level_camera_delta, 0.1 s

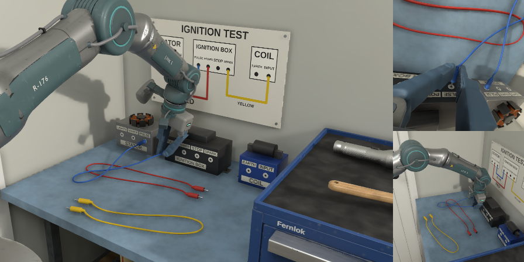R -89 500 1117, -23 96 15, -81 -27 52, 9. Base. Camera 1351, 1 36 93, 100 -3 0

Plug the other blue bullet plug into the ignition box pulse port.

R503500505500500500499 B500500500
